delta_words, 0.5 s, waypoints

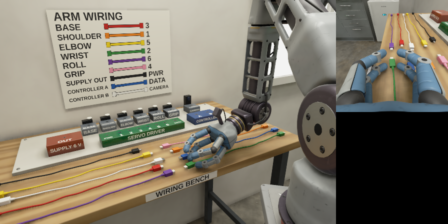R 62 343 576, -82 39 -43, -47 0 88, 22, tips 18 -19 147, 18 19 147, -18 19 146, -18 -19 146. Camera 376, -1 34 94, 100 4 0

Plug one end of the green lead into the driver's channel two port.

R left 4 down 8 near 4 tipaway 0 open 1t500500500i500500500m500500500r500500500
